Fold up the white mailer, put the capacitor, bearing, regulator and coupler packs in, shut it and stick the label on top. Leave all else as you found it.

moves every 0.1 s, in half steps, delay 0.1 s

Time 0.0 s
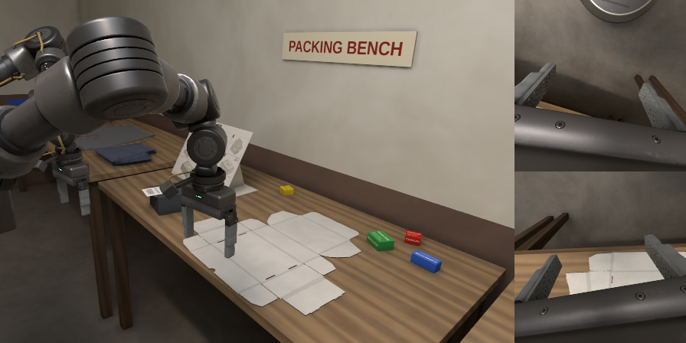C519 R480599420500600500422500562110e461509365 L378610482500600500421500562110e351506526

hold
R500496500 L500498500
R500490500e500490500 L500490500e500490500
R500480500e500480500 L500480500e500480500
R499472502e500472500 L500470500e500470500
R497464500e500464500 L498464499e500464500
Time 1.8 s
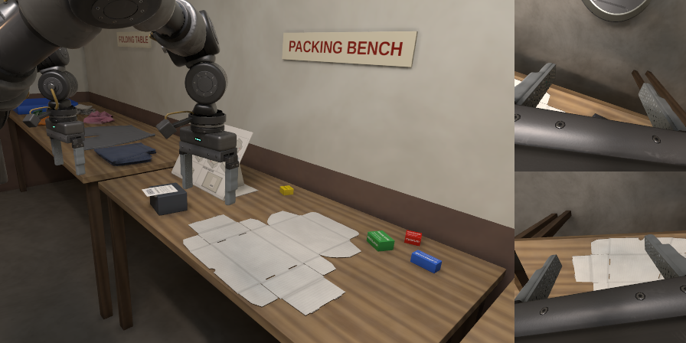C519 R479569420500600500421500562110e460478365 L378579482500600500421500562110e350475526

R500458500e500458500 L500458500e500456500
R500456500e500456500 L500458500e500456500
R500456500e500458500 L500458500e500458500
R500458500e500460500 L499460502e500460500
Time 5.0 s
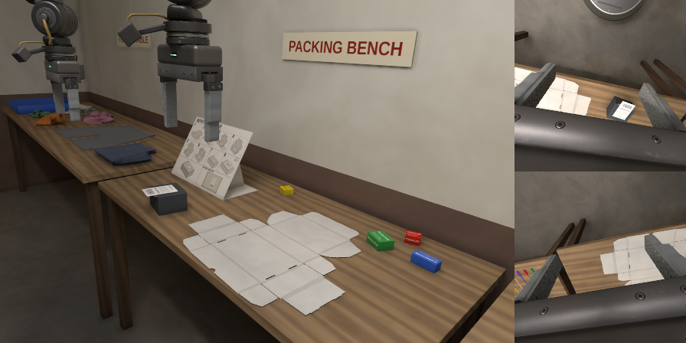C519 R475533390500600500435500576110e446443340 L388544470500600500434500575110e369440519

B500500426
B500500422
L500498497 B500500421
R498500499 B500500418
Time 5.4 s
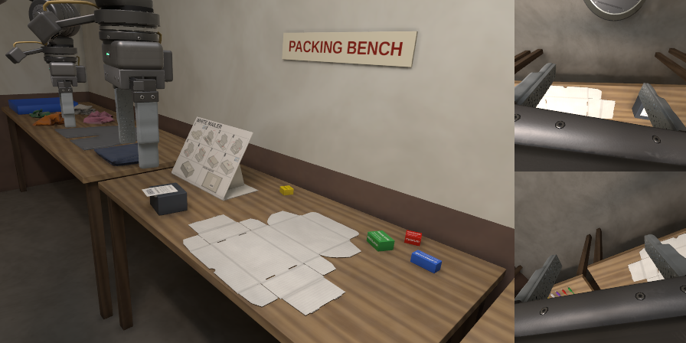C519 R462533353500600500455500589110e417443308 L396544452500600500455500589110e393440502

B500500418
B500500419
B500500420
B500500422
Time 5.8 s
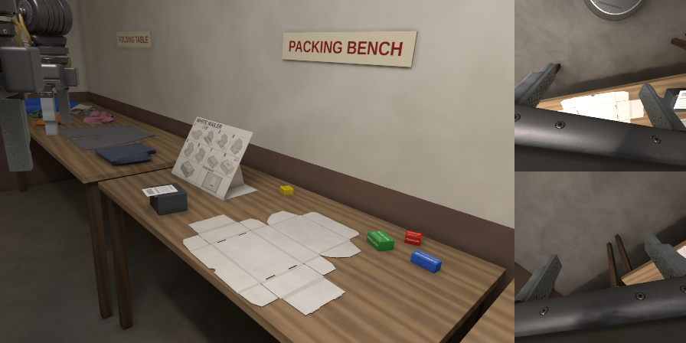C519 R442533324500600500476500597110e394443293 L400544435500600500475500597110e405440487

B500500425
B500500428
B500500435
B500500441
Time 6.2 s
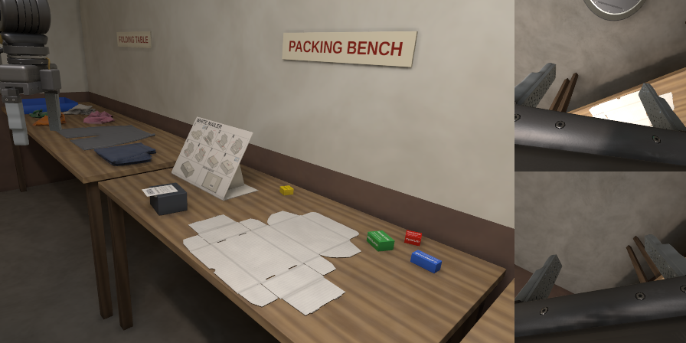C519 R413533297500600500501500600110e354443278 L400544415500600500500500600110e419440462

B500500448
R502498504 L502500504 B500500455
B500500464
B500500472
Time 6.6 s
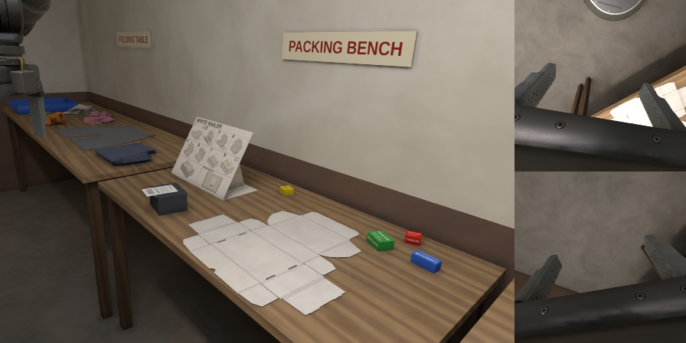C519 R394533286500600500514500599110e337443275 L397544405500600500514500599110e422440451

R503500502 L500500503 B500500480
B500500489
R503498502 L500500503 B502500500
B509500511
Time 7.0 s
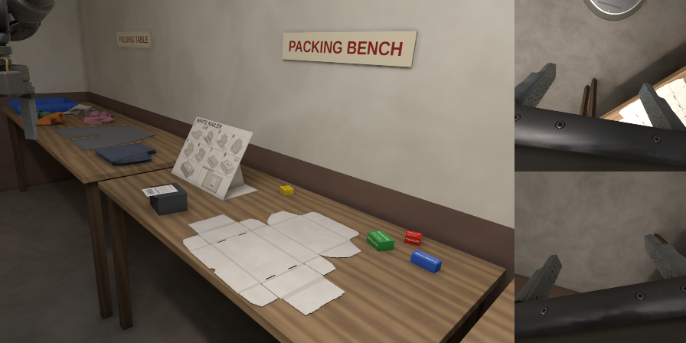C519 R385534282500600500521500598110e328443275 L396544400500600500520500598110e424440445

B518500523
R510502503 L510502503 B527501534
B536502546
R513502503 B545502555
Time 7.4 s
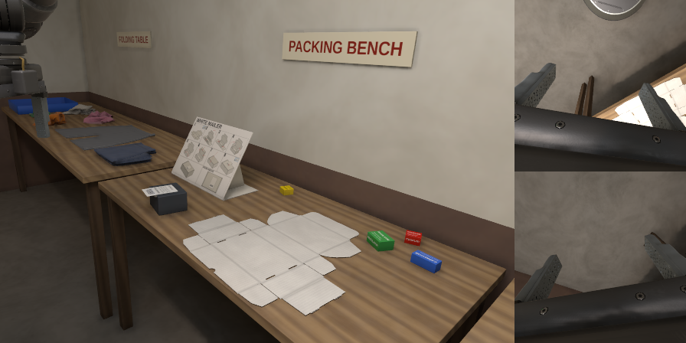C519 R404533286500600500513500599110e354443274 L405544405500600500512500599110e432440453

B552503561
R506498505 B557503568
B561504574
L501500506 B563504576
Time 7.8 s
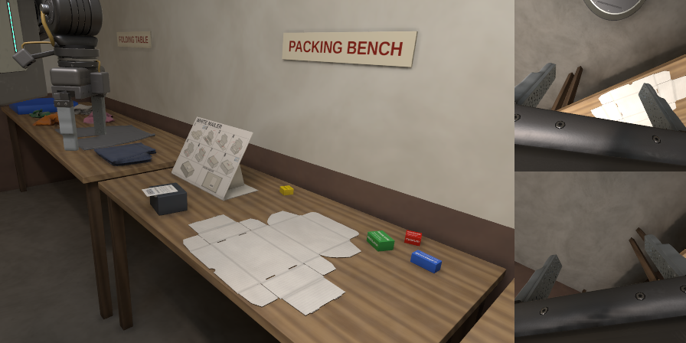C519 R447533299500600500496500600110e393443279 L428544416500600500496500600110e445440467

B565505579
B565505579
R501500506 B562505575
B559504570
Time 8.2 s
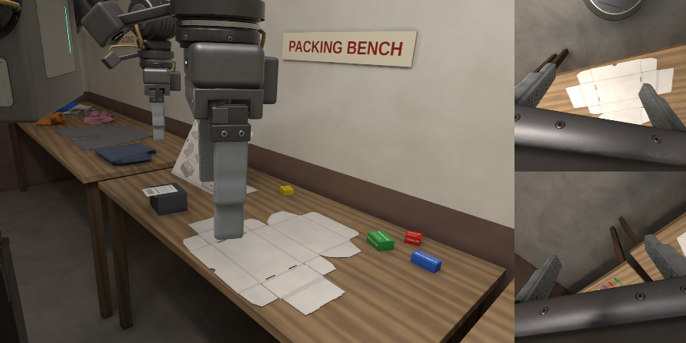C519 R502533330499600500473500596110e454443298 L456544439500600500473500596110e459440492

B555504565
B549503558
B542503549
R492496497 B534502540
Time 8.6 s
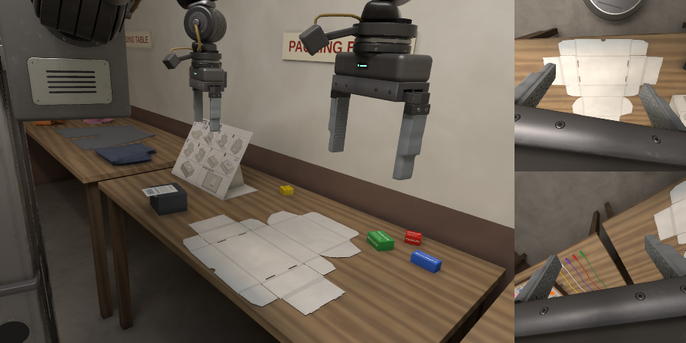C519 R544534370499600500453500588110e508443330 L476544467500600500452500588110e468440520

B525501529
R492498494 B515501517
R492498491 L493496492
hold
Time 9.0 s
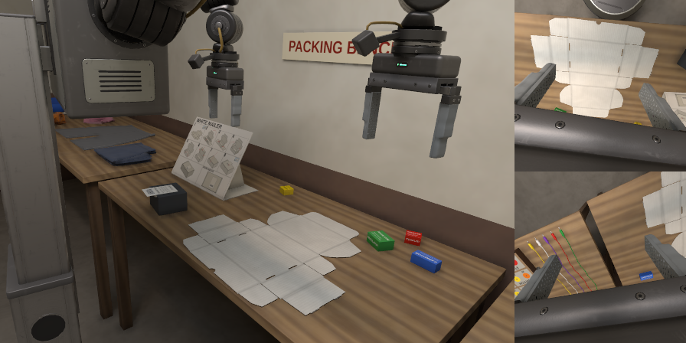C519 R557534386499600499446500584110e521443340 L482544478500600499446500584110e470440528

hold
hold
L504502505
hold
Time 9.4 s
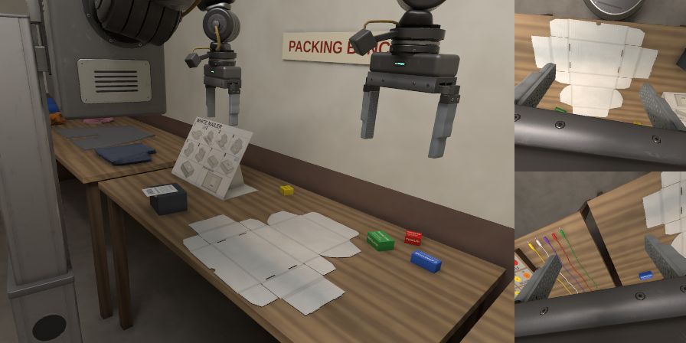C519 R555533384500600500446500584110e520443339 L480543475500600500446500584110e470440527

hold
hold
hold
B500500500
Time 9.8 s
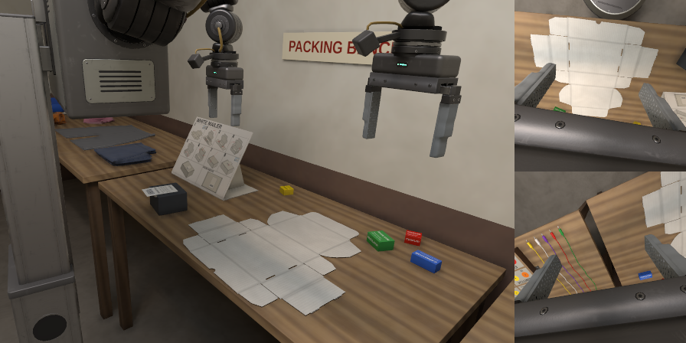C519 R557533385500600500446500584110e521443340 L481544477500600500446500584110e469440528

L500500503500498500500
L504502505500494500500
L505502506498488499500
L504500508498482499500
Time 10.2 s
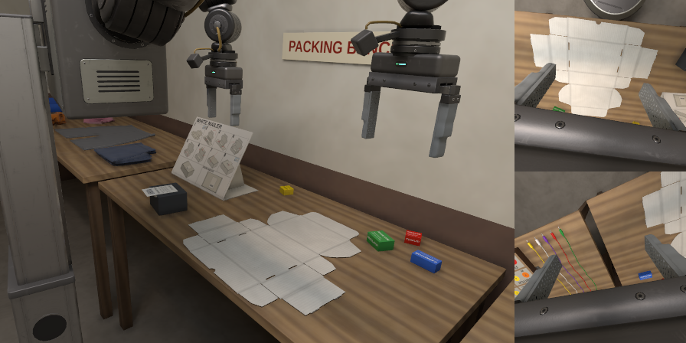C519 R556533385500600500446500584110e521443340 L481544477500600500443500582110e469441528

L503500510498474499500
L504502511498468499500
L509502515498462499500
L511502519498456499500
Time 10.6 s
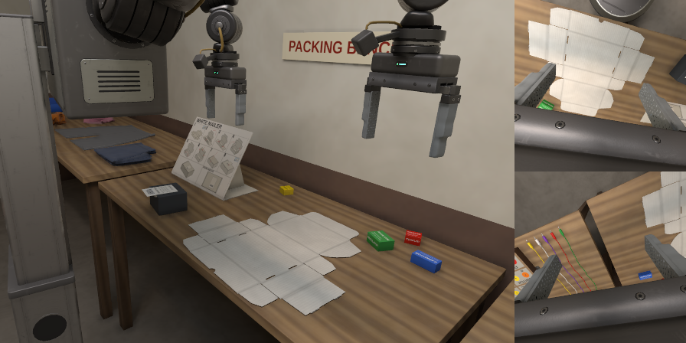C519 R556533385500600500446500584110e521443340 L482544478501600499431501572110e469442531

L511504521497450498500
L512506524497444498500
L510506526497438498500
L511506529496432499500
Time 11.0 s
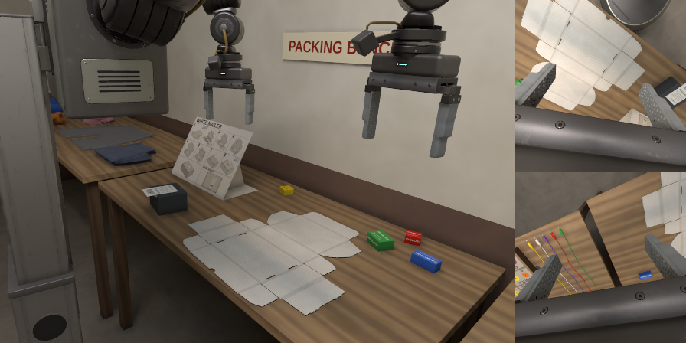C519 R556533385500600500446500584110e521443340 L484545482503600498411503545110e469444536

L511508531496430499500
L513510535496424499500
L512512537494422498500
L509512537494418498500
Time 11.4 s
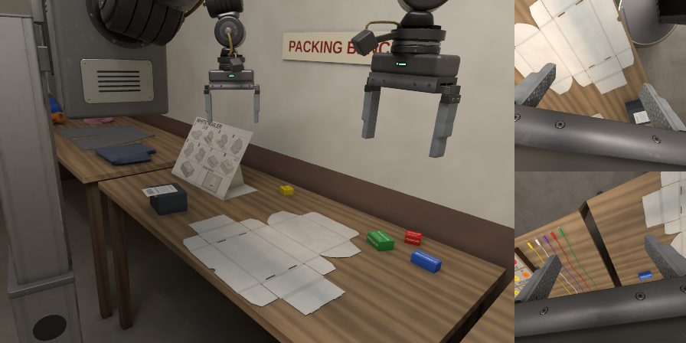C519 R556533385500600500446500584110e520443340 L487547489505600497400505496110e468447543

L508512539493414499500
L508514542494410501500
L506516545493410502500
L504518546492406501500e485520536
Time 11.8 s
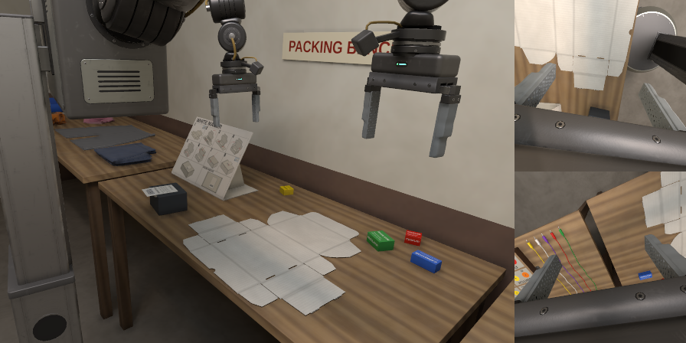C519 R556533385500600500446500584110e521443340 L489549497508600496421503439110e466452551

L503520548492404501500e482518539
L500520548494406501500e485522536
L498522549493406502500
L495524549493406502500
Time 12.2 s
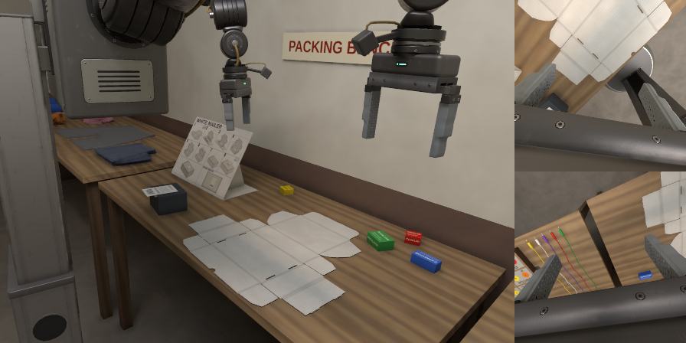C519 R556533385500600500446500584110e521443340 L489554508509599496484498401110e461458562

L493524548493404502500
L490524548494404501500
L490524548494406501500
L489524547494410501500
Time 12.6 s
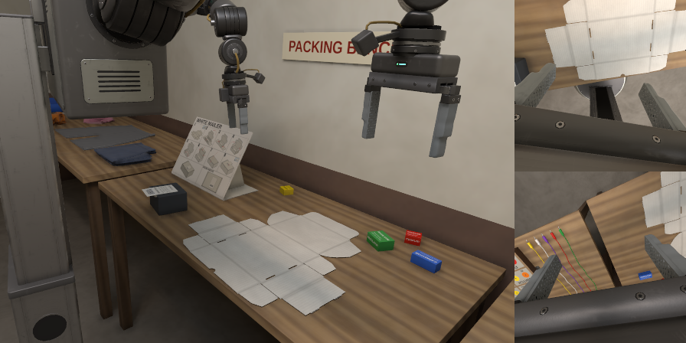C519 R556533385500600500446500584110e520443340 L488559518510599498549493413110e457464570

L484524546494414501500
L483524545494416501500
L483524542494416501500
L482524539496422502500
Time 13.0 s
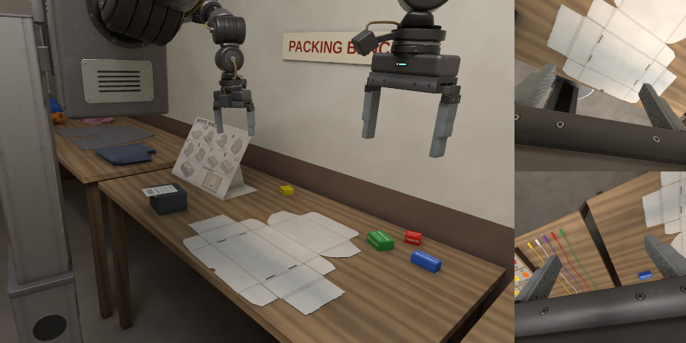C519 R556533385500600500446500584110e520443340 L485564527510599500590491458110e452470576

L481522538497428500500
L482522537497430500500
L483520532497436500500
L481518531497440500500
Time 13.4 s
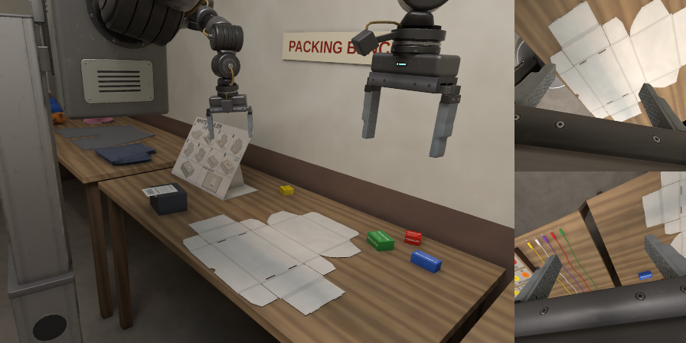C519 R556533385500600500446500584110e521443340 L482568535509600502599491508110e447475581

L482516529500446500500e485512513
L483514525500452500500e487506510
L485514519498458499500
L487512517498464499500
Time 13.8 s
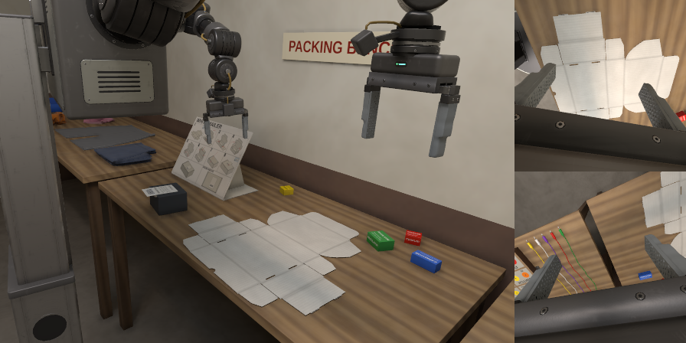C519 R556533385500600500446500584110e520443340 L478572540508600505589491544110e444477584

L489510514500470500500
L490508513500476500500
L494506508500484500500
L496502505499490502500
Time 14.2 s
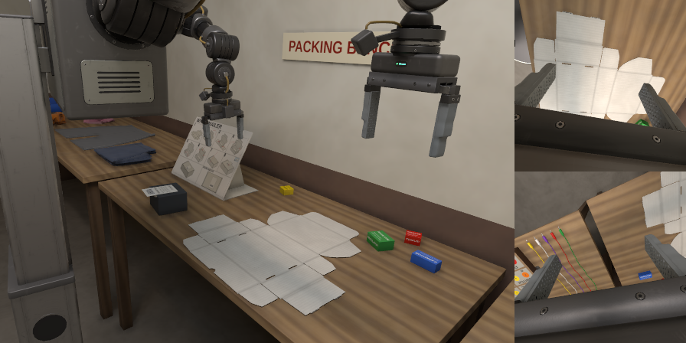C519 R556533385500600500446500584110e520443340 L476574543507600506579491561110e442479585

L499500502
hold
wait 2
R498500499
R499504494
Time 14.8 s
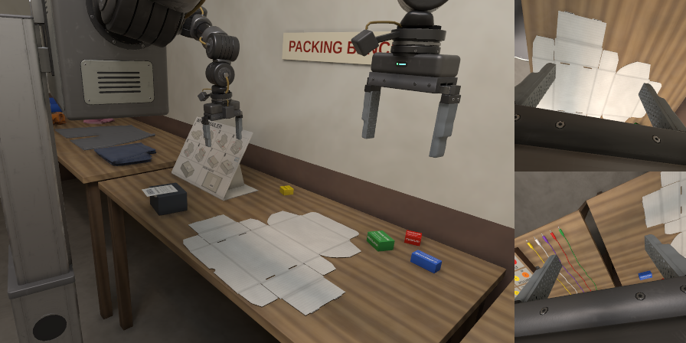C519 R556533385500600500446500584110e520443340 L476574543506600505577492563110e442479585

R499508489503502500500
R498512483506502499500e488518473
R497518478507502501500e486520472
R494524475509500502500
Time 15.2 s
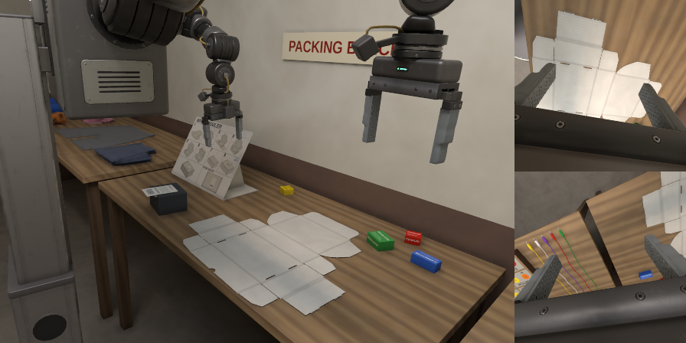C519 R556535383500600503447498585110e519446337 L476574543506600505577492563110e442479585

R493530477509500502500
R490538480512500501500
R488546483512498501500e484556462
R486552492513496503500e487560467
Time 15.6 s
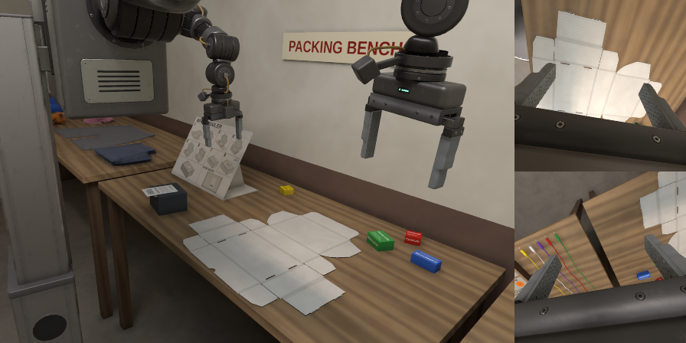C519 R554542378498599510447490584110e516454329 L476574543506600505577492563110e442479585

R483558502515492504500e490568470
R481566515518490503500e494584472
R480572530518486503500e500588480
R479574544518480503500e511592493
